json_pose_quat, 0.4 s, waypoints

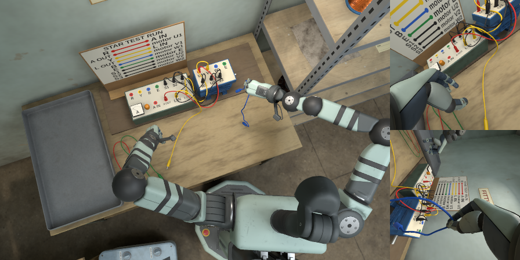R 547 81 1156, 61 23 -76, 1 95 30, 0, tips 12 35 105, 14 42 105, 5 37 53, -9 36 47. L 358 417 993, -13 -32 -94, -87 -42 27, 17, tips 13 -19 104, 13 -60 105, 5 -37 62, -8 -34 56. Base. Camera 87 258 2268, 24 2 -97, 5 -100 0
{"right": {"position": [0.547, 0.081, 1.156], "rotation": [0.318, 0.055, 0.936, 0.141], "gripper": 0.000, "thumb": [0.012, 0.035, 0.105], "index": [0.014, 0.042, 0.105], "middle": [0.005, 0.037, 0.053], "ring": [-0.009, 0.036, 0.047]}, "left": {"position": [0.358, 0.417, 0.993], "rotation": [0.175, 0.842, -0.510, 0.027], "gripper": 0.017, "thumb": [0.013, -0.019, 0.104], "index": [0.013, -0.060, 0.105], "middle": [0.005, -0.037, 0.062], "ring": [-0.008, -0.034, 0.056]}, "base": [0.000, 0.000, 0.000]}

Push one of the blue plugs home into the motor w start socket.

{"right": {"position": [0.536, 0.131, 1.155], "rotation": [0.311, 0.018, 0.937, 0.157], "thumb": [0.015, 0.051, 0.099], "index": [0.017, 0.028, 0.099], "ring": [-0.008, 0.035, 0.047]}, "left": {"position": [0.358, 0.417, 0.992], "rotation": [0.174, 0.842, -0.511, 0.026], "index": [0.013, -0.061, 0.105], "ring": [-0.008, -0.034, 0.055]}, "base": [0.002, -0.007, -0.074]}
